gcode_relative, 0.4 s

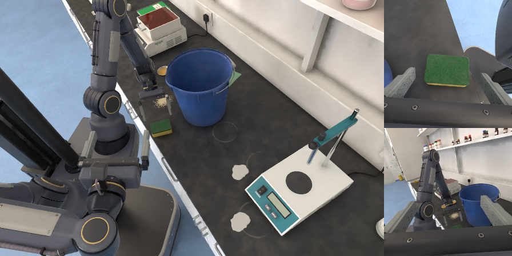R 341 -78 505, -27 96 -7, 96 26 -11, 110. L 195 325 76, 30 -59 -75, -89 -45 0, 110. Camera 634 -352 962, -23 56 -79, 96 24 -11

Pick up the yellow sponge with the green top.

T2 G91 G1 X9.5 Y-18.4 Z-37.5 A0.1 B0.2 C0.0 S110.0
